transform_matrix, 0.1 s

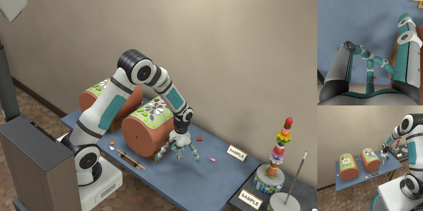R 539 -92 88, -4 -2 -100, 77 64 -4, 12, tips 0 -14 133, 94 -30 143, 9 12 133, -8 11 133, -95 -31 143. Base. Camera -457 -771 1298, 61 50 -61, 66 -75 4
matrix: -0.636 0.771 -0.039 0.539 0.772 0.635 -0.019 -0.092 0.010 -0.043 -0.999 0.088; gripper: 0.012; thumb: 0.000 -0.014 0.133; index: 0.094 -0.030 0.143; middle: 0.009 0.012 0.133; ring: -0.008 0.011 0.133; little: -0.095 -0.031 0.143
base: 0.000 0.000 0.000

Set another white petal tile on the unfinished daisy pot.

matrix: -0.640 0.766 -0.064 0.545 0.769 0.638 -0.052 -0.082 0.002 -0.083 -0.997 0.147; gripper: 0.000; thumb: 0.000 -0.009 0.129; index: 0.092 -0.029 0.144; middle: 0.007 0.008 0.130; ring: -0.006 0.007 0.130; little: -0.098 -0.032 0.141
